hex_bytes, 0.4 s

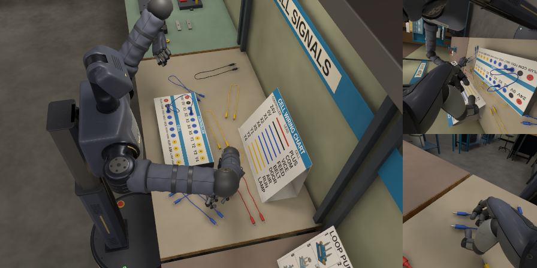R 85 1341 662, 22 89 -40, -88 0 -48, 12, tips 17 28 107, 17 66 108, 6 44 74, -10 40 66, -21 39 60. L -145 1094 1273, 55 82 -15, 22 3 98, 14, tips 18 -27 106, 17 -67 108, 7 -44 74, -10 -41 66, -21 -39 59. Base. Camera 1385, 1 79 61, 100 -1 0

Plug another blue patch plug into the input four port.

7CE82BA187FA7E8820DF9800800800800800800800800800800800800800800800800800800800800800DBF800800800800800800800800800800800800800800800800800800
